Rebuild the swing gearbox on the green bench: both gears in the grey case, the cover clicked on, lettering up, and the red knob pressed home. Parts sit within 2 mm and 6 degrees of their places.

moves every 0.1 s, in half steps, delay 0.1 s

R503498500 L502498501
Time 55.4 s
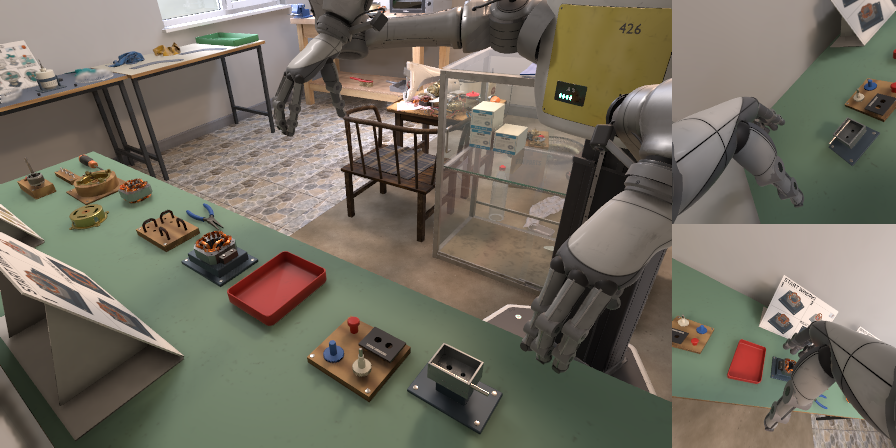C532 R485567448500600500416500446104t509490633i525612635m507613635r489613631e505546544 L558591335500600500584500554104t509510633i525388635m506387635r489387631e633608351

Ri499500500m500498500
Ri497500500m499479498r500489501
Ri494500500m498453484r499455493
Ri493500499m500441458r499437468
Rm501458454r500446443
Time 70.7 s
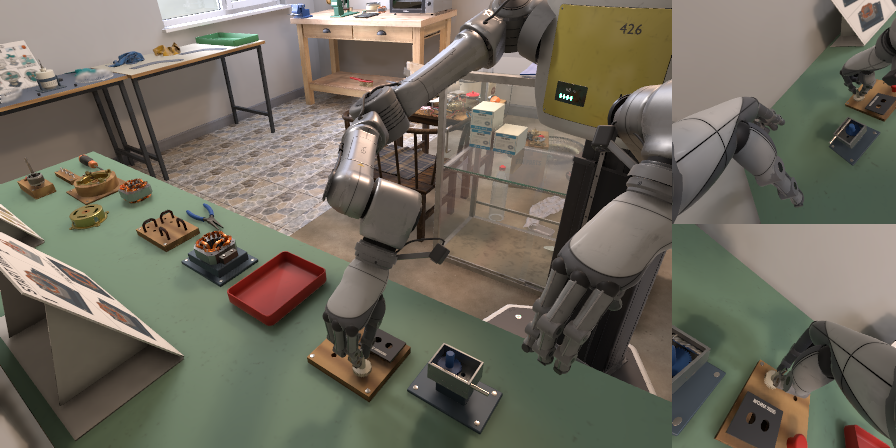C532 R499633363496600496437494423000t517540634i518560636m507547574r489544565e517576473 L558591335500600500584500554104t509510633i525388635m506387635r489387631e633608351

R500478503t501509497i501490496m500500497r500501497
R500458503
R503438502t501509498i501490497m500500497r500501498
R510420500e491468495
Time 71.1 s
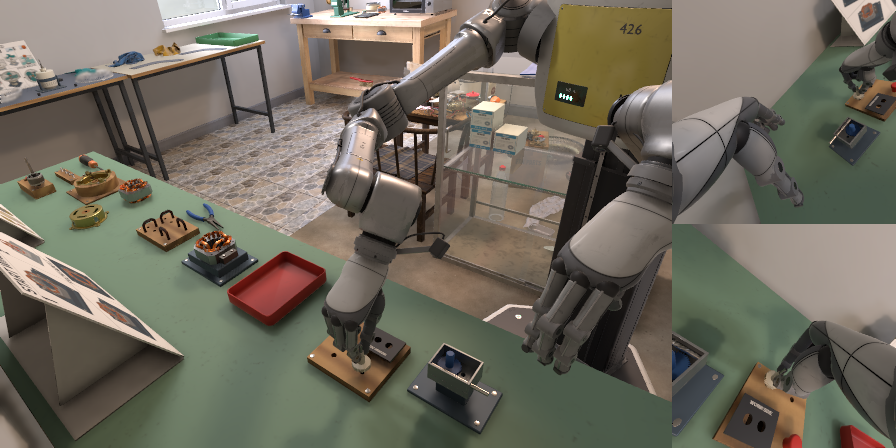C532 R498630363496600496437494423000t517539634i518560635m507547571r489545562e516574473 L558591335500600500584500554104t509510633i525388635m506387635r489387631e633608351

R526410495t501510497m500501498r500501499e494464488
R550424488e502470478
R578454478
R599482474
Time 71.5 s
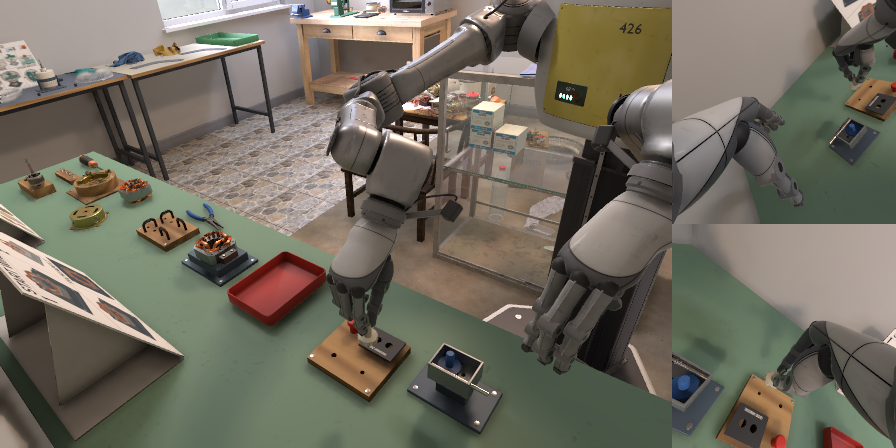C532 R503614362496600495437494423000t517540635i517560636m507548568r489546561e515567472 L558591335500600500584500554104t509510633i525388635m506387635r489387631e633608351

R606494471
R599498474
R594496474
R576502481e525490461
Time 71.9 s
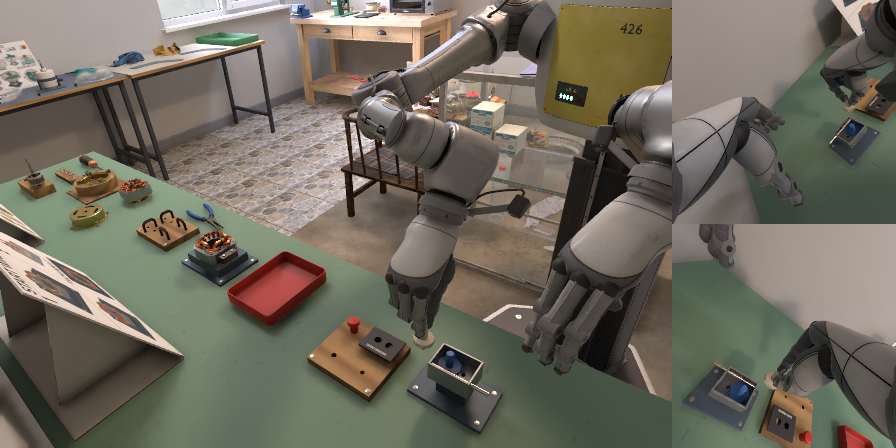C532 R524612356496600496437494423000t517540634i517560636m507548568r489546561e519566464 L558591335500600500584500554104t509510633i525388635m506387635r489387631e633608351

R553510488e516480470
R528510497t501509497m500501499r500501499e507484485
Re503492492
hold
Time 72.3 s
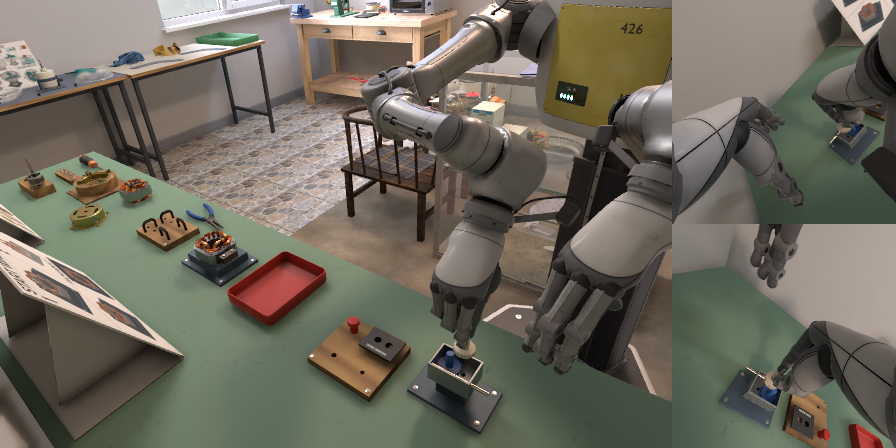C532 R535613353496600496437494423000t517540634i517560636m507548568r489546560e523563458 L558591335500600500584500554104t509510633i525388635m506387635r489387631e633608351

R500498503
hold
R500504503497500500500
R501516506493500499500
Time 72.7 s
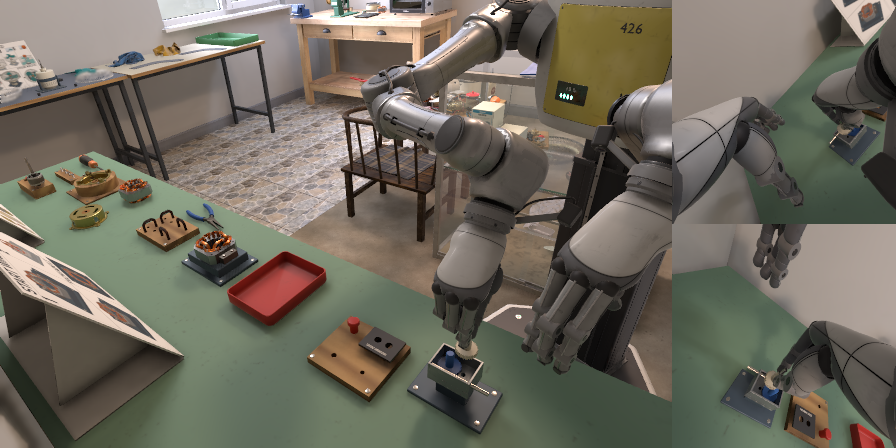C532 R535614353496600496437494423000t517539634i517560636m507549567r489547560e523563458 L558591335500600500584500554104t509510633i525388635m506387635r489387631e633608351

R499526507491500498500t501510497
R501532506t501510497
R500530503t501509497
R500524503t500509497
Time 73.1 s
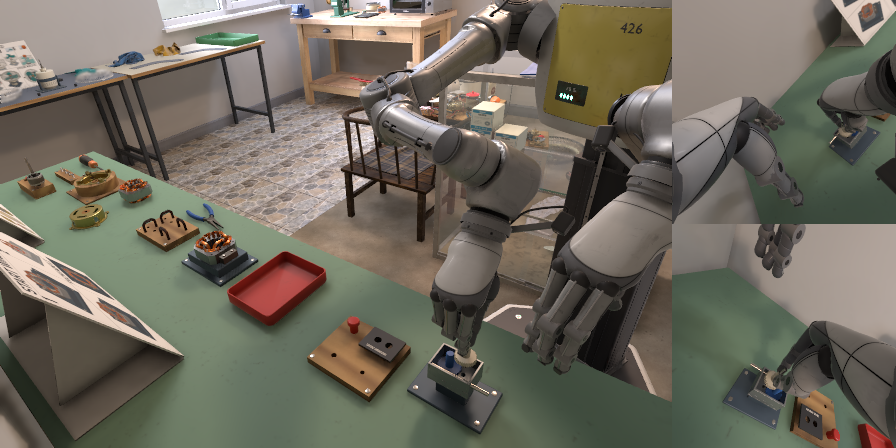C532 R535618353497600492437492423000t517540634i517560636m507549567r489547560e522566460 L558591335500600500584500554104t509510633i525388635m506387635r489387631e633608351

R502518504t500509497
R502514504t500510497e502502497
R500508503t500510497e501496496
R500502503t500510497e501494496
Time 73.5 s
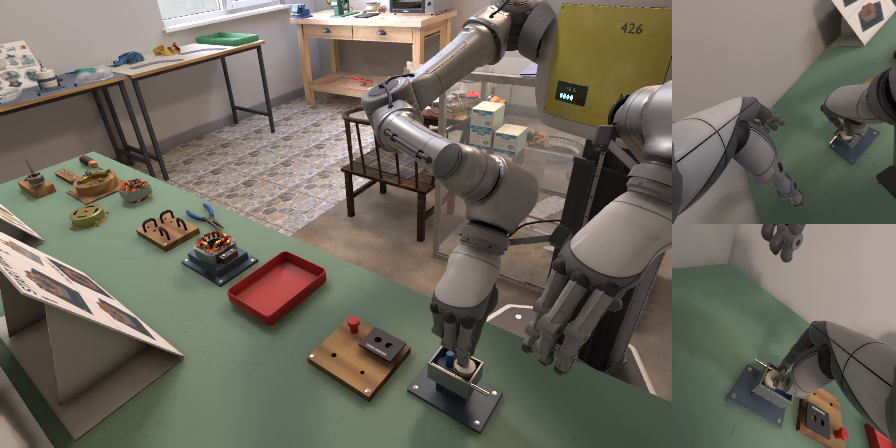C532 R536623353497600492437492423000t517539634i518559636m507549567r489547560e523568460 L558591335500600500584500554104t509510633i525388635m506387635r489387631e633608351

Rt500510497e501500498
Rt500510497
Rt500510497
Rt500505499i501495499
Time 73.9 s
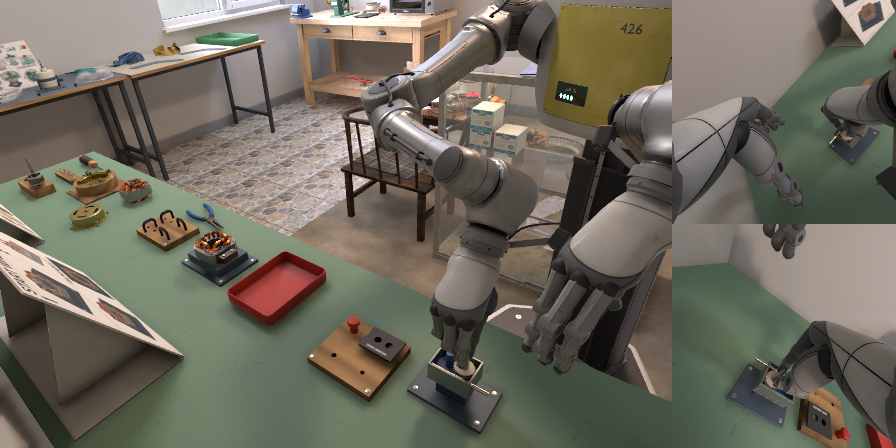C532 R535624353497600492437491423000t517539634i518559636m507549567r489547560e522568460 L558591335500600500584500554104t509510633i525388635m506387635r489387631e633608351

Rt500499500i500499500
Ri500501500
hold
Rt500500499i500501500
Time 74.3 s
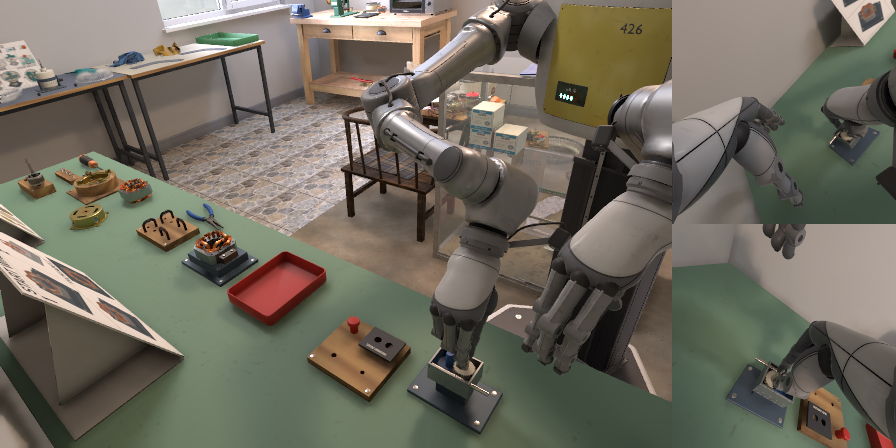C532 R535624353497600492437491423001t516537635i517560636m507549567r489547560e522568460 L558591335500600500584500554104t509510633i525388635m506387635r489387631e633608351

Rt500499500i500501500
Rt499495499i499506499m500500501r500500501
Rt499493500i499509499m500500502r500498505
Rt499495500i499507499m500499504
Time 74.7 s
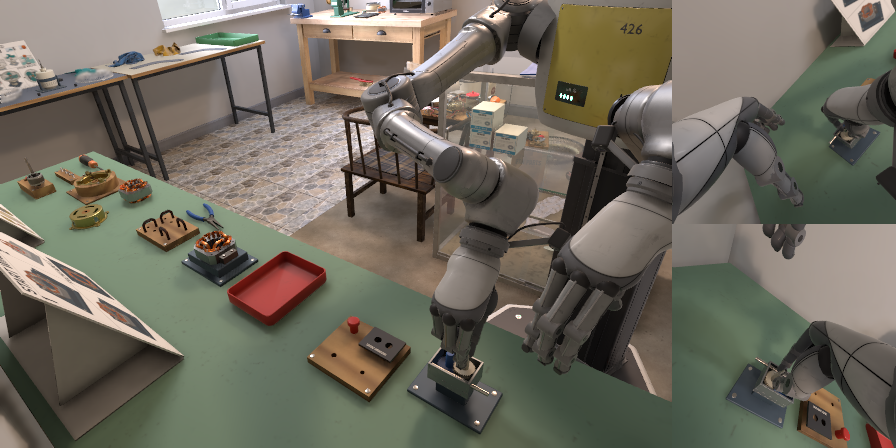C532 R535624353497600492437492423003t516536634i517562636m507549568r489547560e522568460 L558591335500600500584500554104t509510633i525388635m506387635r489387631e633608351

Rt500499500m500498508r500499506
R500488503t500499500i500502500m500499505r500499506
R500472503t499495500i499505500m500498505r500499505
R491458511t499491500i500508500m500499504r500499504
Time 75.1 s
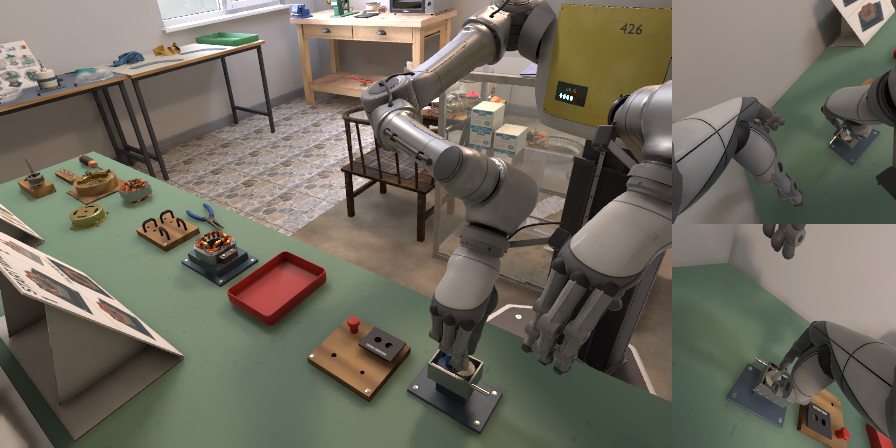C532 R535623353497600492437492423011t515532634i517570635m507547575r489545567e522567460 L558591335500600500584500554104t509510633i525388635m506387635r489387631e633608351

R474454523502500501500t498489500i499510500m500499504
R451470540503500500500t498489500i500511500
R430500557506500499500t498489500i500511500m500501502
R416522569507500498500i500508500e464514569
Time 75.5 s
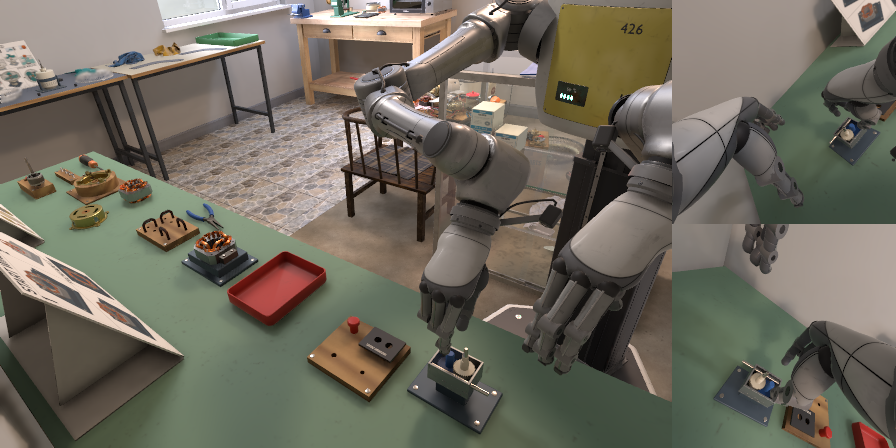C532 R531616357496600492437492423027t514521634i516580635m507546579r489544571e518562464 L558591335500600500584500554104t509510633i525388635m506387635r489387631e633608351

R413530572507500498500
R424534565505500497500
R439540552504500498500
R460546535
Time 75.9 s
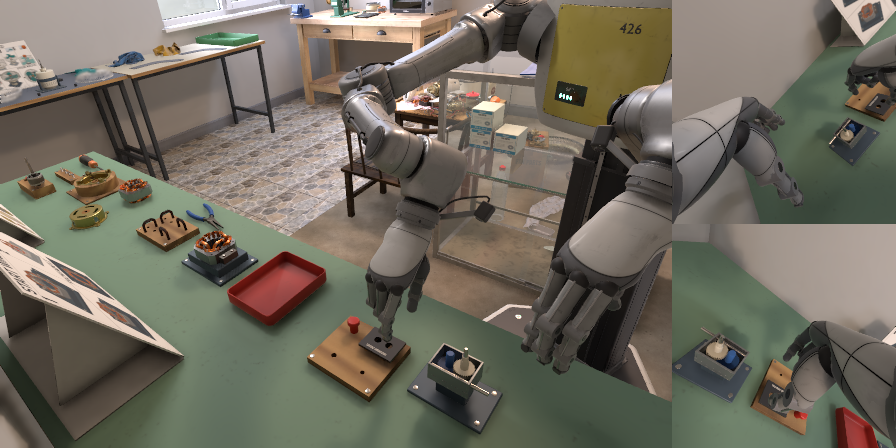C532 R514622370498600497437496422039t512513634i516588635m507547580r489544571e511565477 L558591335500600500584500554104t509510633i525388635m506387635r489387631e633608351

R480546520
R495536509
R500518503
hold
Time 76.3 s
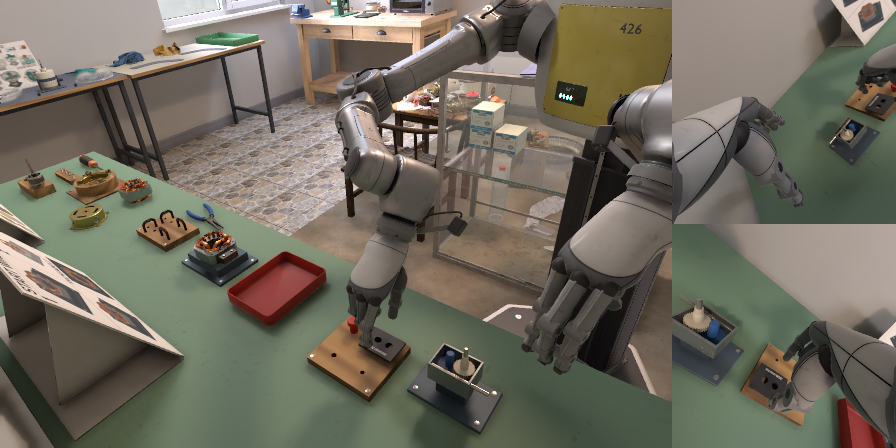C532 R508631375498600498437497422039t512513634i516588635m507547580r489544571e510569482 L558591335500600500584500554104t509510633i525388635m506387635r489387631e633608351

hold
hold
R500510503
R502522501
R502530501
